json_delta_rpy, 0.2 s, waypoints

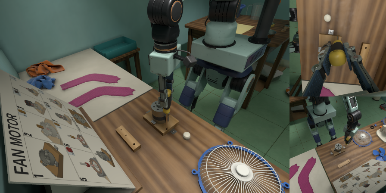R 468 72 963, 0 0 -100, 94 34 0, 31. Base. Camera 789 385 1338, -46 -63 -63, -76 65 -10

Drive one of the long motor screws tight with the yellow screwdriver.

{"arm": {"position": {"x": -10.8, "y": -6.2, "z": 31.0}, "rotation": {"roll": -0.1, "pitch": 0.0, "yaw": 23.2}, "grip": 0.15}}
